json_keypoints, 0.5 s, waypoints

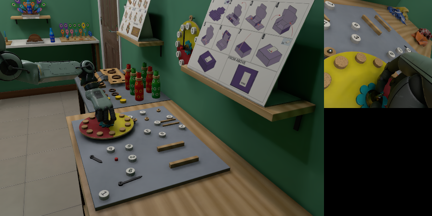R 480 -182 48, 0 0 -100, -34 -94 0, 9, tips 23 35 129, 28 75 131, 8 52 81, -13 48 72. Base. Camera -303 -932 610, 79 45 -42, 51 -86 2
{"arm": {"points": [480.3, -182.5, 167.9, 485.3, -168.8, 47.9, 475.5, -196.1, 47.9], "thumb": [23.4, 35.2, 128.8], "index": [28.1, 74.7, 130.9], "middle": [8.3, 51.9, 81.3], "ring": [-13.2, 48.5, 72.3]}, "base": [0.0, 0.0, 0.000]}

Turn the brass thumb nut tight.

{"arm": {"points": [483.3, -183.1, 165.9, 487.6, -174.2, 45.9, 478.7, -192.2, 45.9], "thumb": [24.5, 53.8, 120.2], "index": [27.6, 56.4, 121.2], "middle": [8.3, 52.9, 76.5], "ring": [-13.2, 49.7, 68.8]}, "base": [0.0, 0.0, 0.001]}
